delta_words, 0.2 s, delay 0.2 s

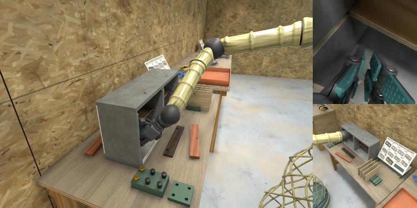R -104 529 701, -70 71 9, 13 0 99, 10. Base. Camera 632, -1 42 91, 100 1 0

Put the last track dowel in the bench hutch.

R left 1 down 1 near 2 tipaway 0 close 10
